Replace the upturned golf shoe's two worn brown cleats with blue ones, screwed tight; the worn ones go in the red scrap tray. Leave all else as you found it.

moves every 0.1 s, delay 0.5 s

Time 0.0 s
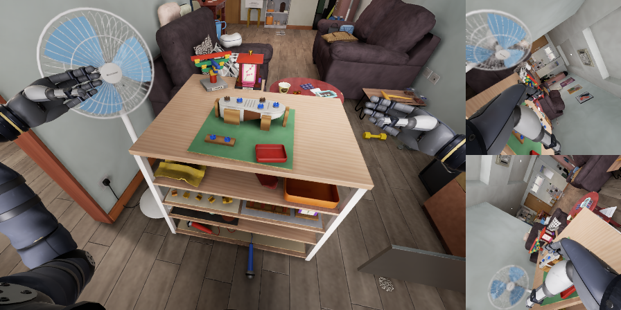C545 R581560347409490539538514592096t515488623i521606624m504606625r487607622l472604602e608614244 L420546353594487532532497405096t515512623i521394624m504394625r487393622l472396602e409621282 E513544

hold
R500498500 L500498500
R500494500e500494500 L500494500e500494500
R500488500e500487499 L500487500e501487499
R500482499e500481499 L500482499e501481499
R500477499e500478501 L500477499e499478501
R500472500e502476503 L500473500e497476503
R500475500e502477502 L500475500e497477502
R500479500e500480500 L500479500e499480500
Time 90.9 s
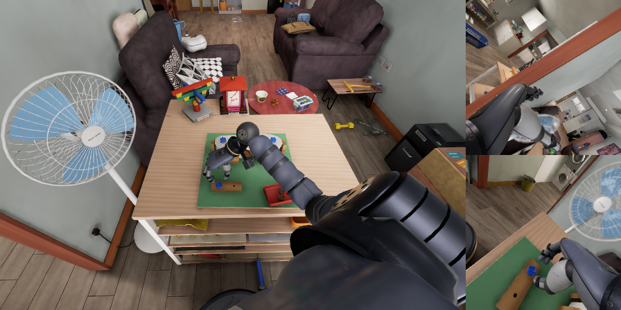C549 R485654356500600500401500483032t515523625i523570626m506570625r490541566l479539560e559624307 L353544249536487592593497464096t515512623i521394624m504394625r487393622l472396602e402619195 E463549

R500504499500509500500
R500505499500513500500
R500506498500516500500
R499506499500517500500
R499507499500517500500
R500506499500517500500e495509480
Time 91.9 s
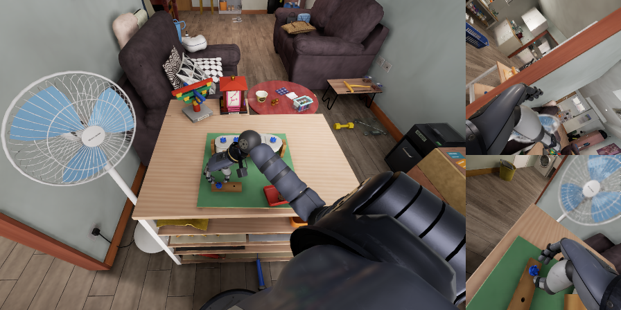C549 R485657356500600500401500513032t515523625i523570626m506570625r490541566l479539560e560628298 L353544249536487592593497463096t515512623i521394624m504394625r487393622l472396602e402619195 E463549

R500511500
R500508500
hold
R500501500
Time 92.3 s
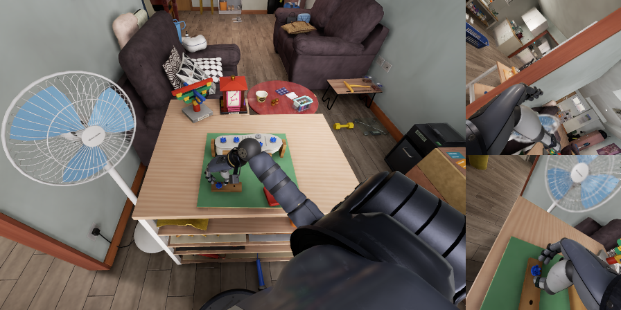C549 R485659355500600500405500532032t515523625i523570626m506570625r490541566l479539560e558630292 L353544249536487592593497463096t515512623i521394624m504394625r487393622l472396602e402619195 E463549

Rt500507500i500495500m500496500
Ri500494500m500495500
Rt500508500i500494500m500495500
Rt500507500i500494500m500495500
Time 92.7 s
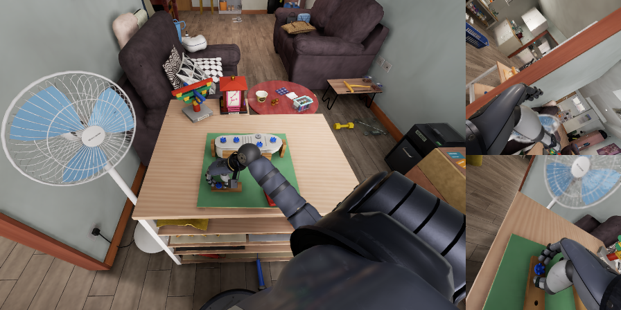C549 R485663355500600500405500532032t515523625i523570626m506570625r490541566l479539560e558631290 L353544249536487592593497464096t515512623i521394624m504394625r487393622l472396602e402619195 E463549

Rt500507499i500494499m500495500
Rt500504499i500498500m500499500
Rt501509498i500497499m500498499r500500499l500500499
Rt501513496i499495498m500496498r500500497l500500497
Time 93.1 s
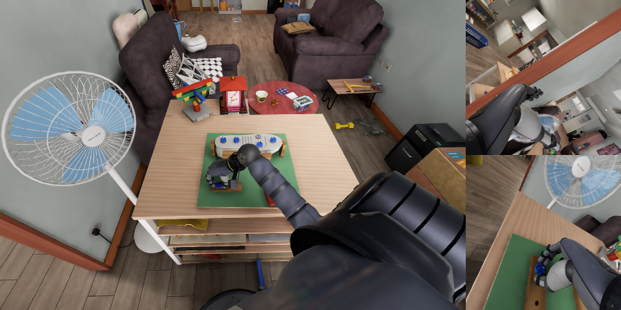C549 R485663355500600500405500532022t515528625i523565626m506566625r490541566l479539560e558631291 L353544249536487592593497464096t515512623i521394624m504394625r487393622l472396602e402619195 E463549

Rt501515496i499494498m500495498l501500497
Rt501514496r500500497
Rt501513496i499493498r500500497l501501498
Rm500495497l501500498
Rr500500497l500500498
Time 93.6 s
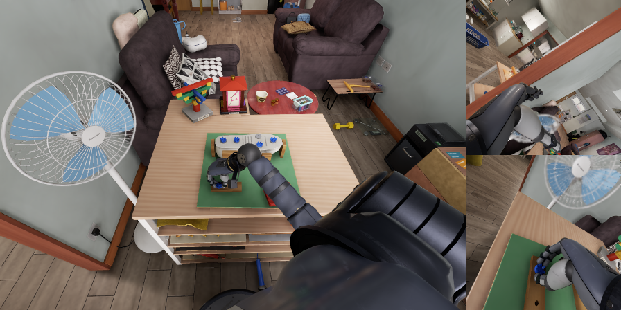C549 R485663355500600500405500532019t515529625i524563626m506564626r490541565l478539559e558631291 L353544249536487592593497463096t515512623i521394624m504394625r487393622l472396602e402619195 E463549

R500500500l500500498
R500497500r500501497l500500498
R500492500
R500486501r500501498l500501498
